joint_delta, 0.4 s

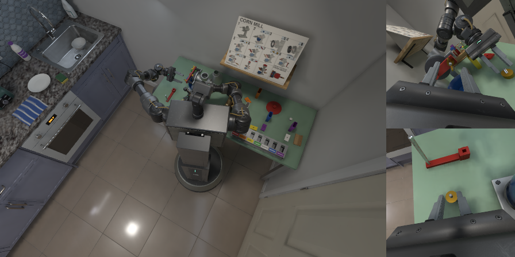R joints 65 -3 -86 108 -63 -43 -70, 371 182 38, 21 60 -77, 94 -33 0, 30. L joints 84 47 -130 82 50 72 -141, 490 209 169, -32 -95 0, -51 18 -84, 51. Torso joints 747. Base. Camera -454 -101 1489, 37 10 -92, 16 -99 -5

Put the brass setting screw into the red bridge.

R493497497485516498479499 L499500501499500501500500 B500500500
